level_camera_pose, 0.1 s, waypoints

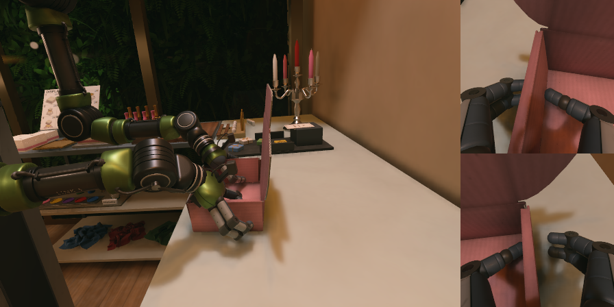R 15 309 455, 68 72 -13, -16 -4 -99, 29, tips 0 -24 129, 12 23 131, -12 22 130. L 20 306 690, 72 70 4, -1 8 -100, 19, tips 0 18 128, 12 -18 130, -12 -18 130. Base. Camera 331, -3 31 95, 100 8 0
R504577364568572487484496401029t500500500i500500500m500500500 L505576422572570504499508400019t500500500i500500500m500500500 B500500500

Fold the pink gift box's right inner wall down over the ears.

R504581364572568486485495401029i500499500m500499500 L507577422570571490489497401021t500502502
